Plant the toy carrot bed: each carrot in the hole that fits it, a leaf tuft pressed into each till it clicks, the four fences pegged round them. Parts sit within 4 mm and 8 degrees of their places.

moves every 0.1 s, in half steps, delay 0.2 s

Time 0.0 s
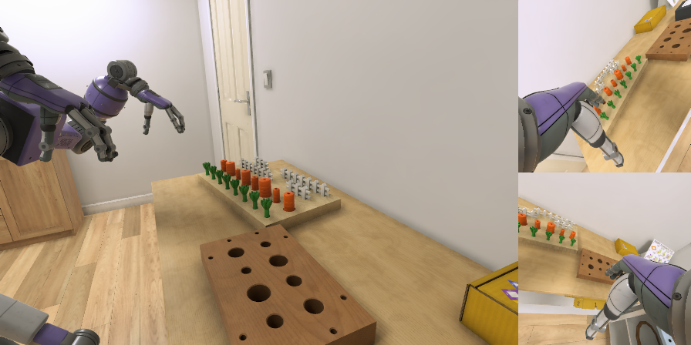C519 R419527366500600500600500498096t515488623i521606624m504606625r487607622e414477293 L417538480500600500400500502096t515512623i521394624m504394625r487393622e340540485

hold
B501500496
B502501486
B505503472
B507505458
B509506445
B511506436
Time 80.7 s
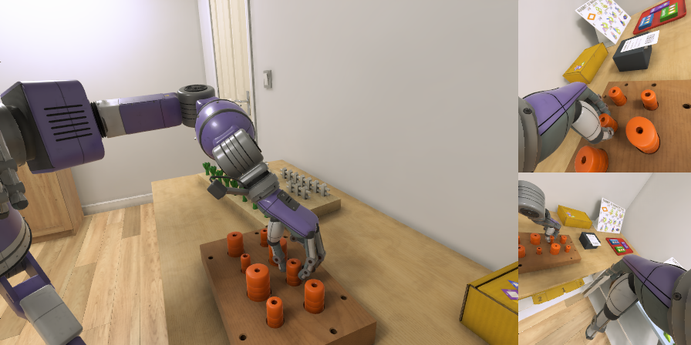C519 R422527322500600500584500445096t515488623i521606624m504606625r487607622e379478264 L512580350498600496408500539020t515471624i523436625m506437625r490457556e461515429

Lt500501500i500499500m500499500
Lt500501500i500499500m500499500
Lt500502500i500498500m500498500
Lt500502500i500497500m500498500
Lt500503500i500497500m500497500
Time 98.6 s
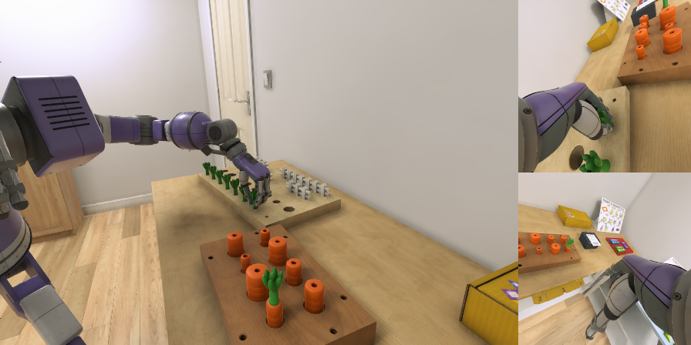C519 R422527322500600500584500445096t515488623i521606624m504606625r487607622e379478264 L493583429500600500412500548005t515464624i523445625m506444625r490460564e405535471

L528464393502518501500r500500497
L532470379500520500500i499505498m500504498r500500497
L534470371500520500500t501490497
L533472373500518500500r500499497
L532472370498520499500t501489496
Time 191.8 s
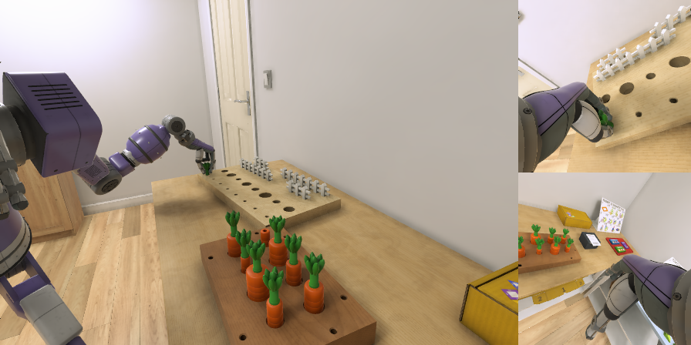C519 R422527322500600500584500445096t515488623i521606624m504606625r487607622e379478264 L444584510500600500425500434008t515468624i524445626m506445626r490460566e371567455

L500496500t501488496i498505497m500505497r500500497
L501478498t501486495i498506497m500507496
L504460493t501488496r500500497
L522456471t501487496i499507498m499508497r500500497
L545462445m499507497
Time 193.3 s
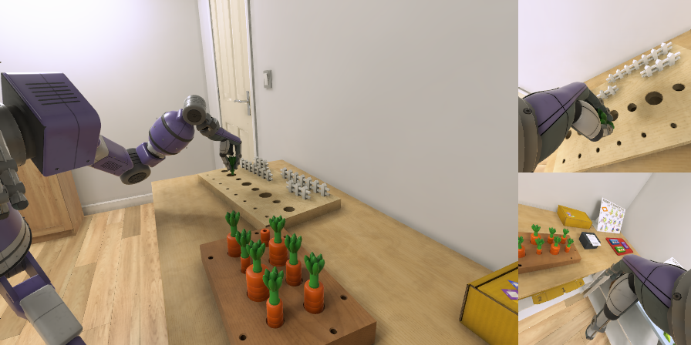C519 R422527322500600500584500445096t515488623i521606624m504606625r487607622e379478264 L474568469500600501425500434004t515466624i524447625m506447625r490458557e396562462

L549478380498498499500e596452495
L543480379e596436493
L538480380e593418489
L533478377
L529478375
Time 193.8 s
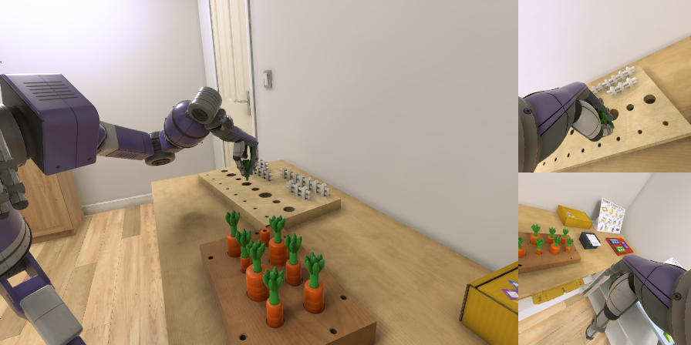C519 R422527322500600500584500445096t515488623i521606624m504606625r487607622e379478264 L489563435500600501426501433004t515466624i524447625m506447625r490458556e420547463

L524478376
L520478379e572322431
L517480377
L514486384
L512486400
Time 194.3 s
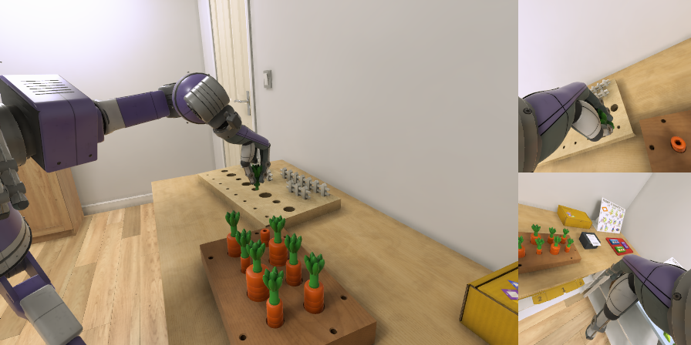C519 R422527322500600500584500445096t515488623i521606624m504606625r487607622e379478264 L497557403501600502426502433004t515466624i524447625m506447625r490458556e443508452

L508490425
L506492448
L503496476
hold
hold
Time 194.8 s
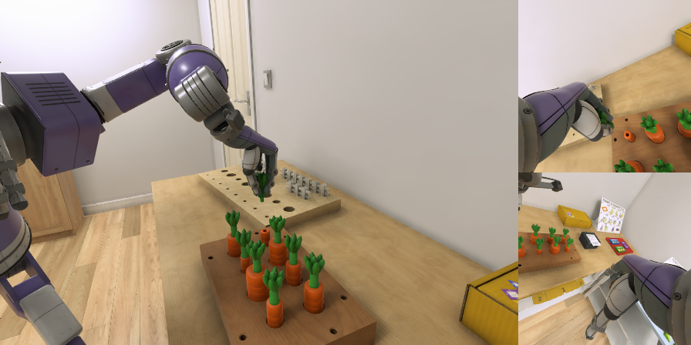C519 R422527322500600500584500445096t515488623i521606624m504606625r487607622e379478264 L499554380500600501426501433004t515466624i524447625m506447625r490458556e453489431

L500500500
hold
hold
hold
L501518498502500501500
L503540499
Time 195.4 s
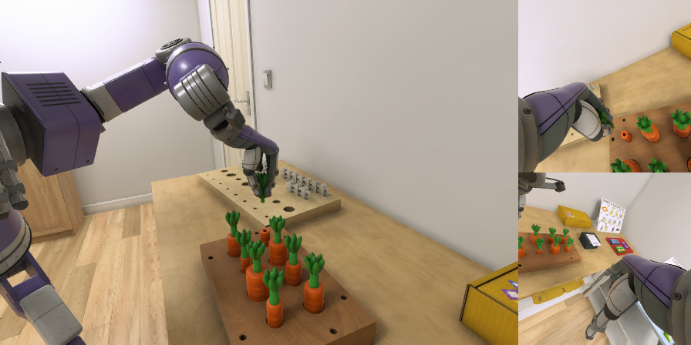C519 R422527322500600500584500445096t515488623i521606624m504606625r487607622e379478264 L499553379500600500425500433004t515466624i524447625m506447625r490458556e453489430

L503556499504500500500
L503564499506500501500
L501556498
L500544500
L499532502
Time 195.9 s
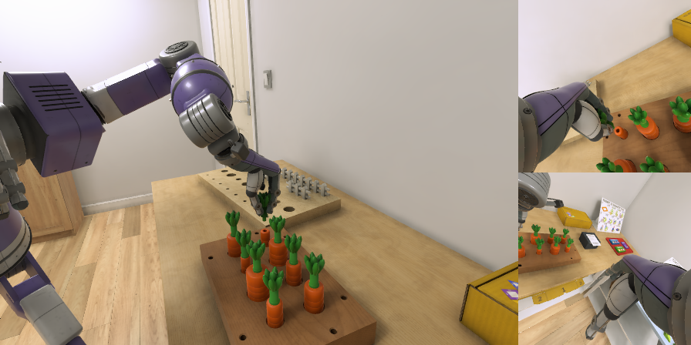C519 R422527322500600500584500445096t515488623i521606624m504606625r487607622e379478264 L500566379499600504425502433004t515466624i524447625m506447625r490458556e456491427

L500524500
L500514500
hold
hold
L500508500t501484495i498508497m500507497r500499500
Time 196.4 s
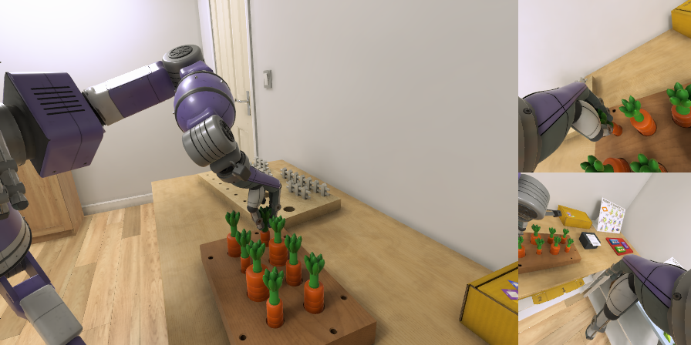C519 R422527322500600500584500445096t515488623i521606624m504606625r487607622e379478264 L500573379499600504425502433004t515466624i524447625m506447625r490458556e458494425

L500516500t501481493i497510496m500509495
L500522500t501480493
L500528500
L500536500t502481493m499510495
L499540502
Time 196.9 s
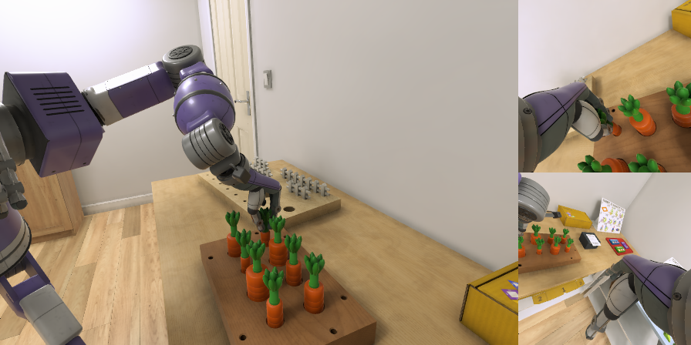C519 R421527322500600500584500445096t515488623i521606624m504606625r487607622e379478264 L500574379500600504426503433003t515465624i524448625m507446625r490457556e458494424

hold
L497534501
L497520501
L497504501
L499492502
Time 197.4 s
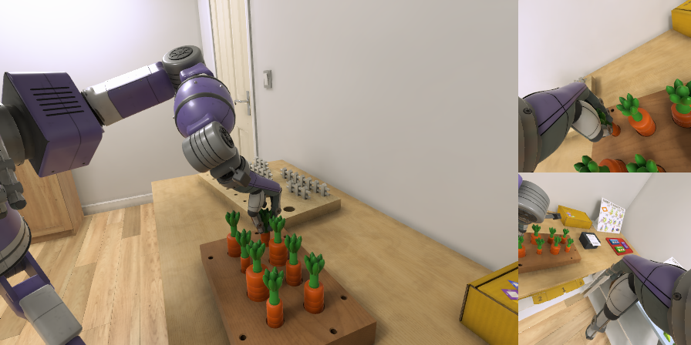C519 R421527322500600500584500445096t515488623i521606624m504606625r487607622e379478264 L500575379500600504426503433003t515467624i523450625m507447623r490457556e459495424

L499482502
L498482499
hold
hold
hold
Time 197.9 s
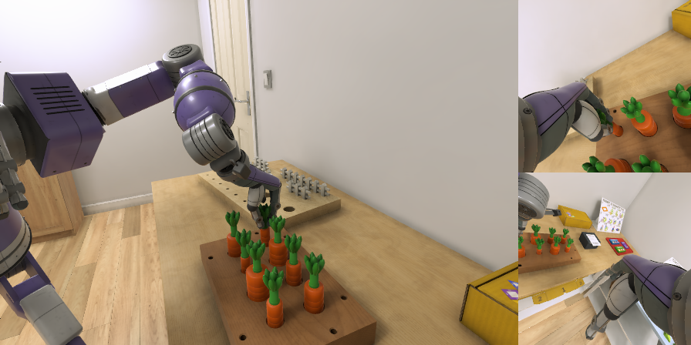C519 R422527322500600500584500445096t515488623i521606624m504606625r487607622e379478264 L500572379499600504425502433003t515466624i523449625m507447625r490457556e458493425

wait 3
L500508500
L501516498t501485495i498507497m499508496
L501514498t500495499i499502499m499503499
Lt500501500i500499500m500499500
L500500500t500501500i500499500
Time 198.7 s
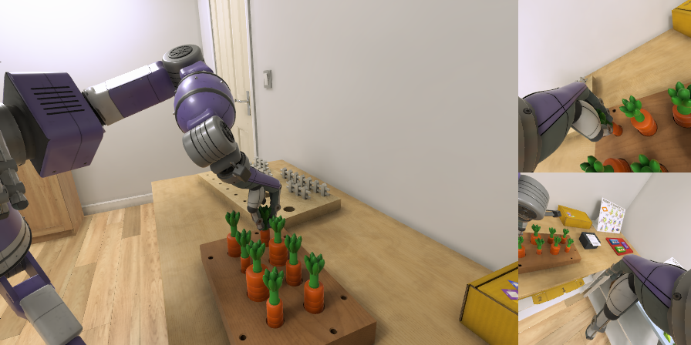C519 R422527322500600500584500445096t515488623i521606624m504606625r487607622e379478264 L500573379499600504426502433004t515466624i523449625m507447625r490457556e458494424

Lt500502500i500498500m501498500
Lt500502500i500498500m500497500
Lt500505500i500492500m500492500r500501502
Lt500510500i500484500m500485500r500501505
Lt500514500i500481500m500483500r500501505
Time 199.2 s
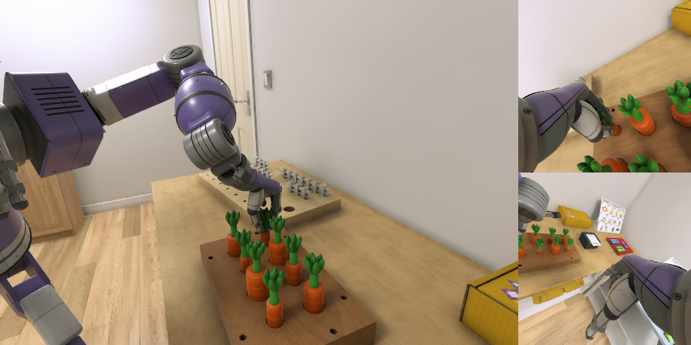C519 R422527322500600500584500445096t515488623i521606624m504606625r487607622e379478264 L500574379499600504425502433009t515469624i524446625m507444625r490457556e458494424

Lt500509500r500501505
Lt500503500r500501505
Lr500501504
Lm499500500r500501503
hold
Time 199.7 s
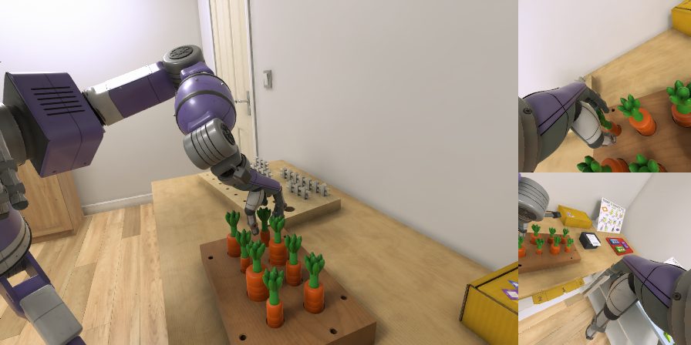C519 R422527322500600500584500445096t515488623i521606624m504606625r487607622e379478264 L500574379499600504425502433041t515482624i524426625m507426625r490459563e458494424

hold
L498498499
L498494499
L498490499
L497488498
L497488498
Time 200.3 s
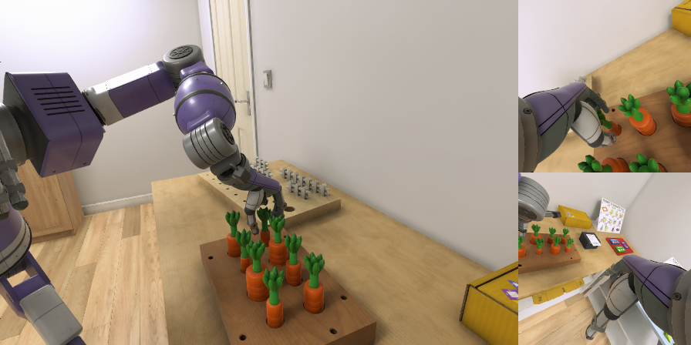C519 R422527322500600500584500445096t515488623i521606624m504606625r487607622e379478264 L500573379499600504426502433040t515481624i524425625m506426625r490460566e458494424

L498486499
L500484500
L500480500
L500470500
L499454502t500497500i500502500m500502500e490492513
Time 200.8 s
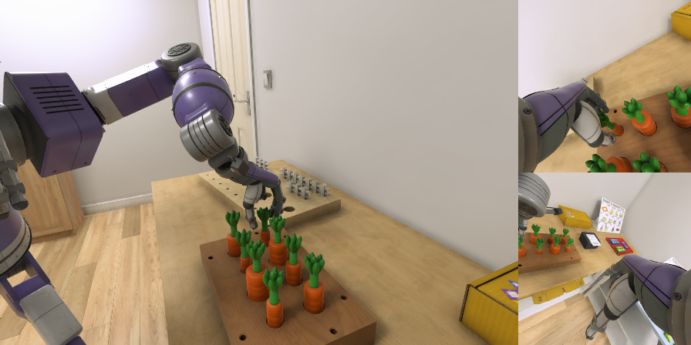C519 R422527322500600500584500445096t515488623i521606624m504606625r487607622e379478264 L499570379499600504425502433040t515481624i524425625m506426625r490460566e457492425

L502434508t500492500i500508500m500507500
L510424522t500498500i500503500m500502500
L523452558500502500500t500494499i500502500m500502500r500500499
L537490597500506500500t500499500i500501500m500501500r500500501
L543518618498508499500t500497500i500504500m500504500
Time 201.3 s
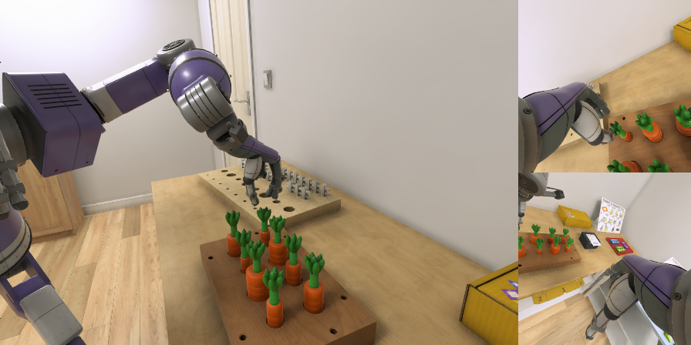C519 R422527322500600500584500445096t515488623i521606624m504606625r487607622e378478264 L500556381499600504425502433030t515476624i524431625m506430625r490460566e454489430

L543528618498508499500t500497500i500504500r500500501
L543530615500506500500i500505500m500504500
L544528613500506500500i500501500m500501500
L544530616499506497500t500491498i499504499m500504499r500500498
L543530615499506497500t500501500i501500500m500499500r500500499
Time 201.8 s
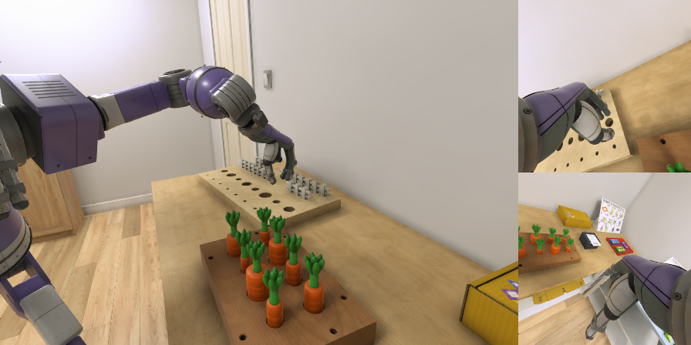C519 R422527322500600500584500445096t515488623i521606624m504606625r487607622e378478264 L511558409499600502422501438023t515472624i524434625m506433625r490460567e443506451

L543530618500508500500t500495499i500504499m500503499r500500499e469578521
L544528616501508498500t500503501i500500501m500500501r500500501e479550511
L543530618501506498500t500497500i499501500m500502500r500500501
L542528612501506498500t501490498i499504499m500505499r500499498
L538522603499506497500t500502501i500499500m500500501r500500501
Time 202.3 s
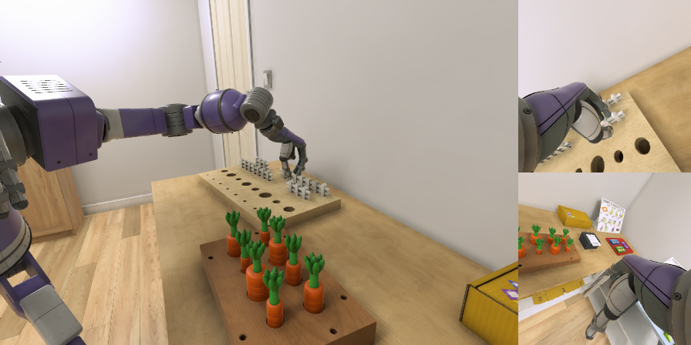C519 R422527322500600500584500445096t515488623i521606624m504606625r487607622e378478263 L523566440499600501417500444016t515468623i524438625m506436624r490460565e435528459

L533518588499504497500m500499501r500500501
L526512565501502498500i501497501
L520506545501502498500
L511502521
L505500508
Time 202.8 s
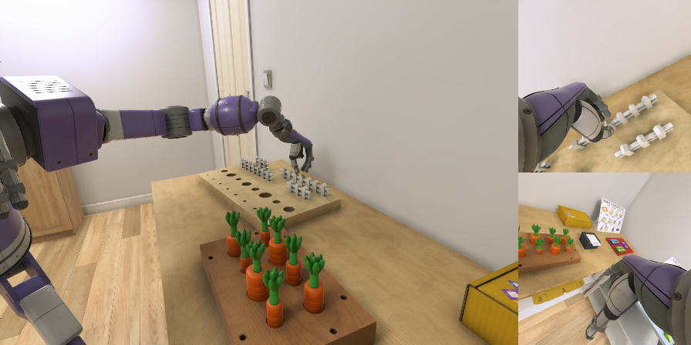C519 R422527322500600500584500445096t515488623i521606624m504606625r487607622e378478264 L531573465499600500415499447018t515470624i523437625m506437625r490460566e435528459

hold
hold
hold
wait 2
L500518500
L500536500t500496500i500503500m500503500
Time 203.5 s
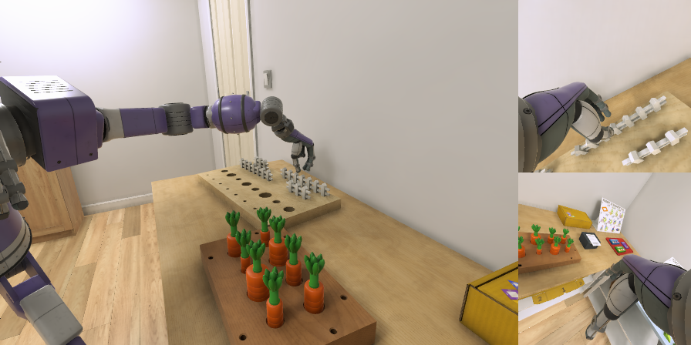C519 R422527322500600500584500445096t515488623i521606624m504606625r487607622e379478264 L533573468500600500415500448019t515470625i524436625m506436625r490460566e436526459

L502540501t500494500i500505500m500505500
L502534501i500505500m500505500
L500520500t500495500i500505500m500505500
Lt500499500i500506500m500505500
Lt500497499i500501499m500501499
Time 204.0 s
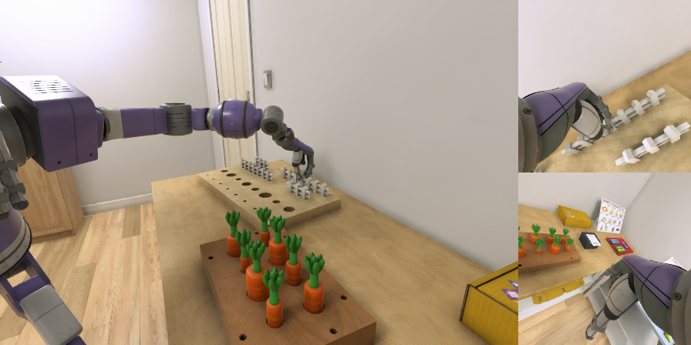C519 R422527322500600500584500445096t515488623i521606624m504606625r487607622e379478264 L533580468500600500415500448010t515466625i524440626m506441625r490460566e437526458

Lt500492497i499502498m500502498r500500498
Lt501486495i499503498m500503497r500500497
Lt501486495i499506498m500505497
L501496498t501488496r500500497
L501478498t501489497i498507498m499506498r500500497
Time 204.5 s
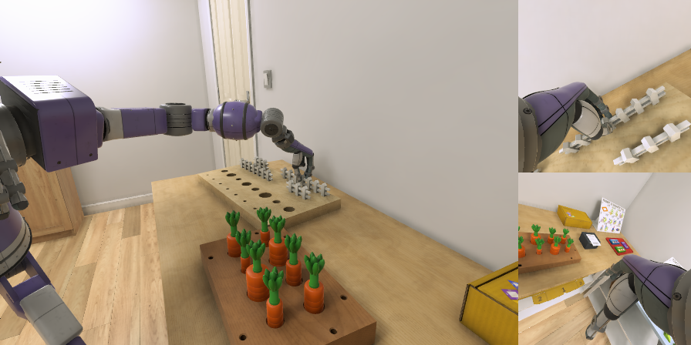C519 R422527322500600500584500445096t515488623i521606624m504606625r487607622e379478264 L533581468500600500415500448008t515464624i524442625m506442625r490460565e437526458

L500454500
L500428500r500500497
L498406496
L493388481r500499497
L483386462
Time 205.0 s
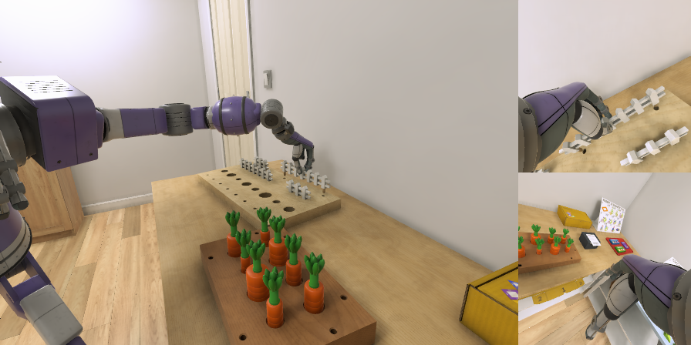C519 R422527322500600500584500445096t515488623i521606624m504606625r487607622e379478264 L533575468500600500415500448007t515464624i524442625m506442625r490460561e436526458

L471404433500502500500
L460438408500504500500r500499498
L452468387500506500500
L449492380499506502500
L448502374501506503500
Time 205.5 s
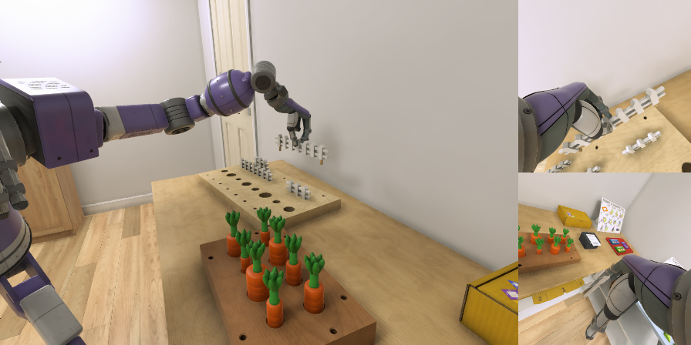C519 R422527322500600500584500445096t515488623i521606624m504606625r487607622e379478264 L527547454501600500414501449007t515464624i524442625m506442625r490458557e436525459

L447506376
L447506376499504502500
L447506376499506502500
L448508377498506503500
L447508376496506502500e527416467
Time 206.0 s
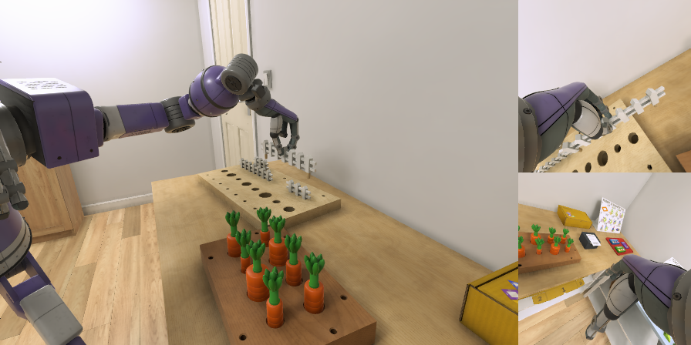C519 R422527322500600500584500445096t515488623i521606624m504606625r487607622e379478264 L514546422501600501412502453007t515464624i523442625m506442625r490458556e437522458

L446508378
L447508379499504502500
L447506376499506502500
L446506373
L446506373498504503500
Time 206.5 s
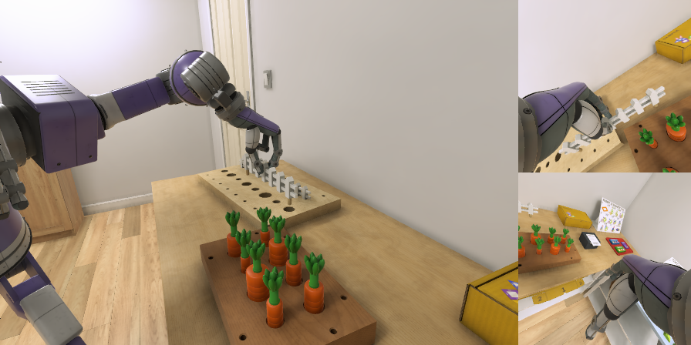C519 R422527322500600500584500445096t515488623i521606624m504606625r487607622e379478264 L500547390501600501410502457007t515464624i523442625m506442625r490458556e445499448

L447508376499504502500e533442389
L450512385499506502500
L454518395499506502500
L466538421e527506421
L477560449e533534445
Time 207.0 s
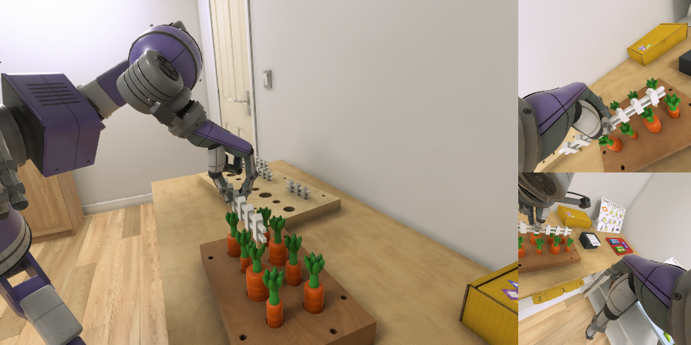C519 R422527322500600500584500445096t515488623i521606624m504606625r487607622e379478264 L486549358501600501408501461007t515464624i523442625m506442625r490458556e453481420

L490576475e536554468
L496578491e530556481
L498570499e522546490
L500550500e515536498
L500526500
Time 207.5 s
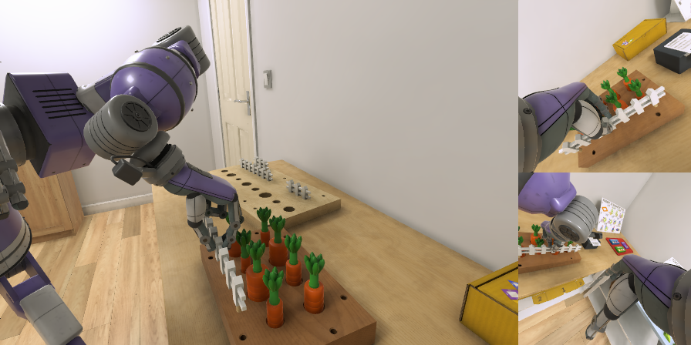C519 R422527322500600500584500445096t515488623i521606624m504606625r487607622e379478264 L480564345500600501407500462007t515464624i523442625m506442625r490458556e461488405

hold
hold
hold
hold
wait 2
L501508503499500497500
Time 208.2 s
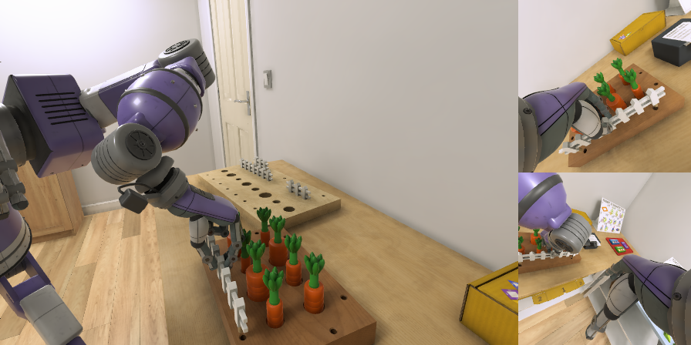C519 R422527322500600500584500445096t515488623i521606624m504606625r487607622e378478264 L480571345500600500407500462007t515464624i523442625m506442625r490458556e463493404

L500514504500500496500
L498518503
L500518500
L500520500e505514499
L500520500e507524500
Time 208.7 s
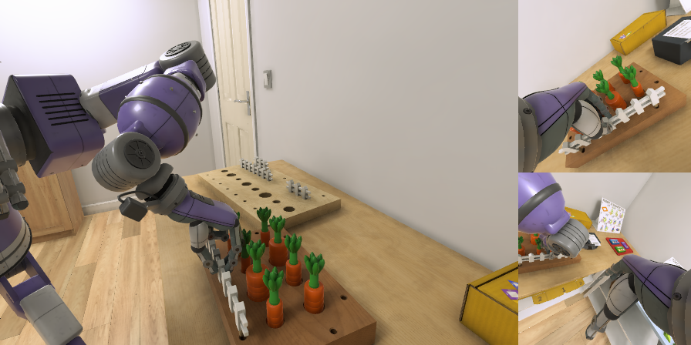C519 R422527322500600500584500445096t515488623i521606624m504606625r487607622e379478264 L480573346502600501407502462007t515464624i523442625m506442625r490458556e464494403

L500518500e508526502
L500516500e506522501
L500510500498498499500
hold
L500502500500500500500
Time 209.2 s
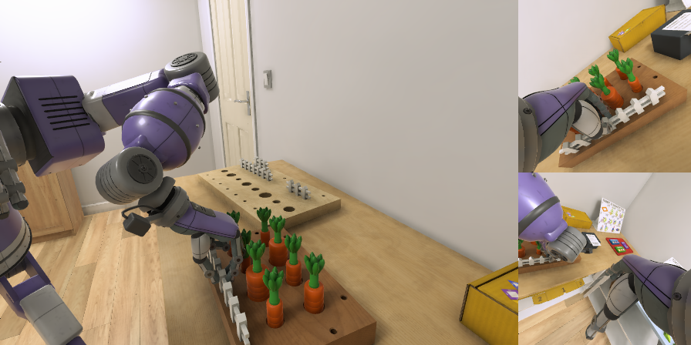C519 R422527322500600500584500445096t515488623i521606624m504606625r487607622e378478264 L480579345502600501408502462007t515464624i523442625m506442625r490458556e465500403

hold
Lt500492497i499505498m500504498r500499500
Lt500497499i500502499m500501499
Lt500501500i500499500m500499500r500501500
Lt500501500i500498500r500501500
Lt500502500i500498500m500498500
Lt500502500i500497500m500497500
Lt500504500i500496500m500495500
Lm500497500r500501502
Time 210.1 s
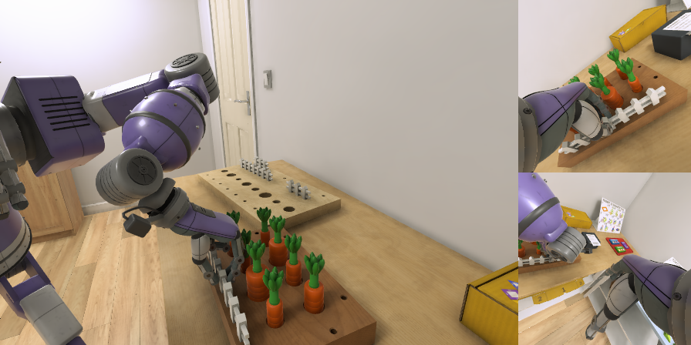C519 R422527322500600500584500445096t515488623i521606624m504606625r487607622e379478264 L480579345502600500408502462012t515467624i524440625m506440625r490458556e465500403

Lr500501505
Lr500500506
Lr500501506
Lr500501505
L500496500
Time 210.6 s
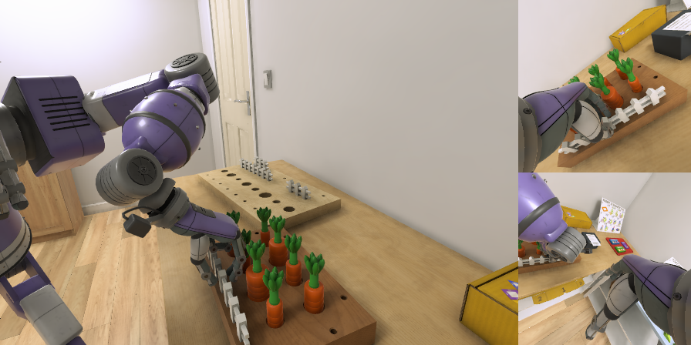C519 R422527322500600500584500445096t515488623i521606624m504606625r487607622e379478264 L480579345503600500408502462019t515470624i524436625m506437625r490459561e465500403

L500476500m501499500
L499452502r500500501
L501422505
L502406515
L503420556
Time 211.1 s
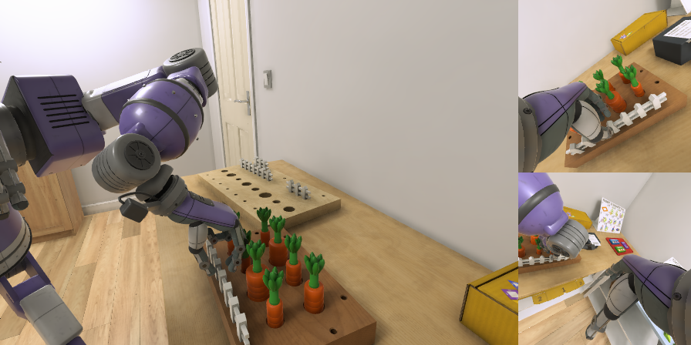C519 R422527322500600500584500445096t515488623i521606624m504606625r487607622e379478264 L480572346503600500408502462019t515470624i524436625m506436625r490460566e464497405

L505450599502498501500e471508613
L510484626502496501500
L511506633500496500500
L509514635500496500500
L508516636502496501500
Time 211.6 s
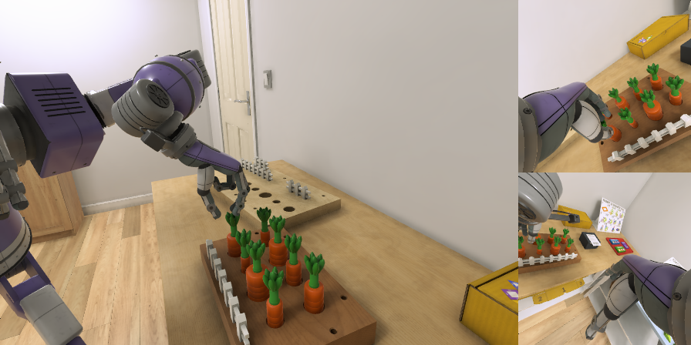C519 R422527322500600500584500445096t515488623i521606624m504606625r487607622e378478263 L482558368502600500408502460019t515470624i524436625m507436625r490460566e457495428

L508516636502496501500
L509516639500494500500
L508516636e388630565
L509518639502496501500
L510516642502496501500
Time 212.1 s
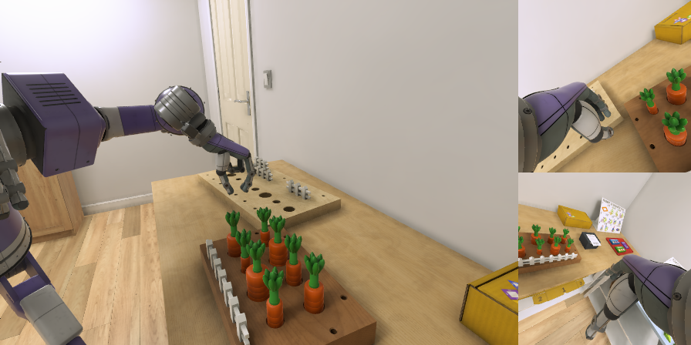C519 R422527322500600500584500445096t515488623i521606624m504606625r487607622e378478263 L484561404502600499410501457019t515470624i524436625m507436625r490460566e435524460

L510516642502494501500
L510516637e419546509
L510516635502496501500e435526507
L509514635502496501500
L510514635501496498500
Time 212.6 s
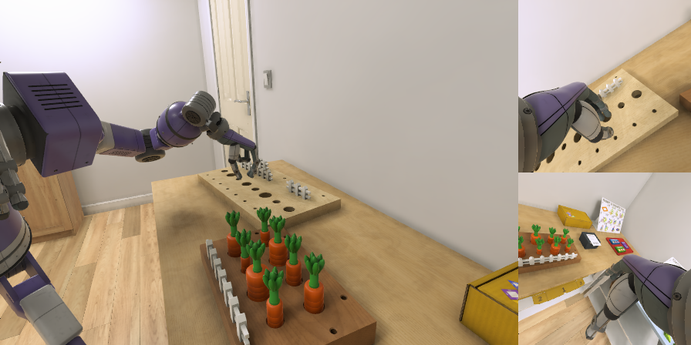C519 R422528322500600500584500445096t515488623i521606624m504606625r487607622e379478263 L487566441501600499411500454019t515470624i524436625m507436625r490460566e408547467

L511514636501496498500
L511514640500496500500
L510514637502496501500
L511514633503496499500
L512510619501496498500
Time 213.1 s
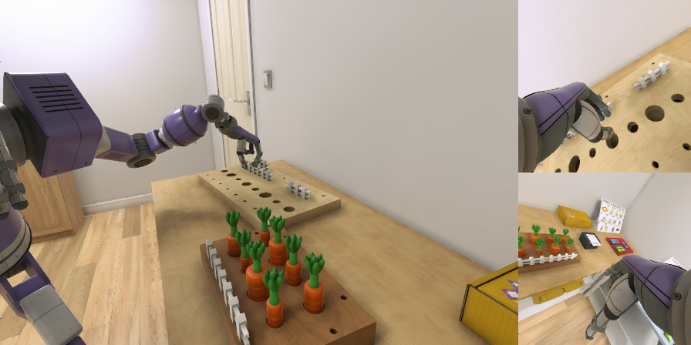C519 R422527322500600500584500445096t515488623i521606624m504606625r487607622e378478264 L489570477500600499413499451019t515470624i524436625m507436625r490460566e399551467

L511508605501496498500
L509506581e520478505
L507504554
L506500525
L503498507
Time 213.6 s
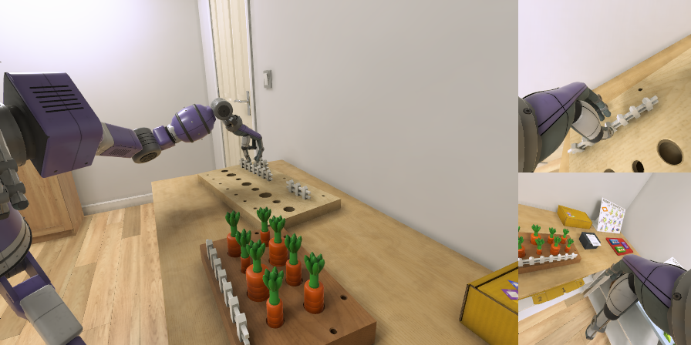C519 R422527322500600500584500445096t515488623i521606624m504606625r487607622e378478264 L491573505500600499414499448019t515470624i524436625m507436625r490460566e403547468

hold
hold
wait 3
L503518499
L503536499t500497500i500502500m500502500
L502540501t500495500i500505500m500505500
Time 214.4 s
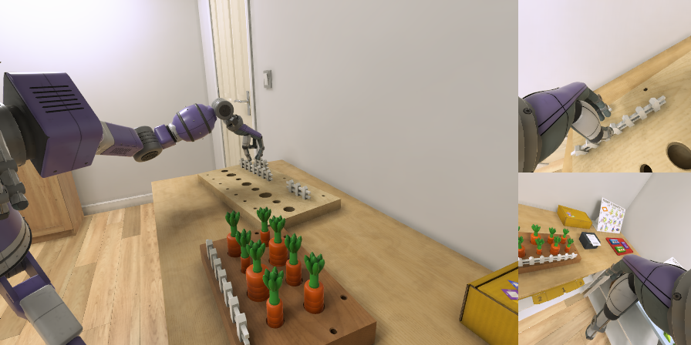C519 R422527322500600500584500445096t515488623i521606624m504606625r487607622e379478264 L491573507500600500414500448019t515470624i524436625m507436625r490460566e404546468

L502536501
L500522500t500495500i500505500m500505500
Lt500495500i500505500m500505500
Lt501500500i500505500m500502500
Lt501496498i500501499
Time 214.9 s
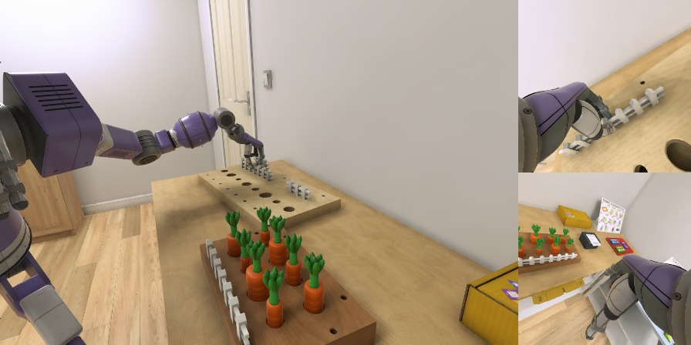C519 R422527322500600500584500445096t515488623i521606624m504606625r487607622e379478264 L492581507500600500414500448010t515466625i524441625m507440625r490460566e403549467

Lt501491496i499502498m499503498r500500498
Lt501485495i499503498m499504497r500500497
L500496500t501487496i499505498m499505497
L500478500r500500497
L501458494t502490497i499506498m500507497r500500497
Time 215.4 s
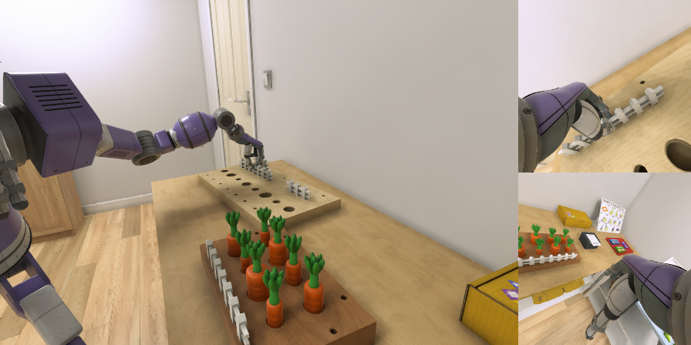C519 R422527322500600500584500445096t515488623i521606624m504606625r487607622e379478264 L492581507500600500414500448007t515464624i524442625m506441625r490460564e403549467

L507450469
L512454437r500500497
L520464405500502500500
L523474385499504502500t500489497m500505498r500499497
L525478377499504502500e513490501
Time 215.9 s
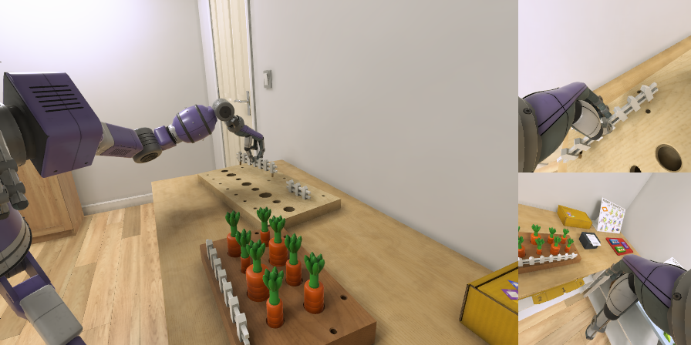C519 R422527322500600500584500445096t515488623i521606624m504606625r487607622e379478264 L493573502501600500414501448006t515464624i524442625m506442625r490460561e404547468

L526480376499504502500
L527480371499506502500r500499499
L525480375
L525480375498504499500
L525480377498504499500r499499499
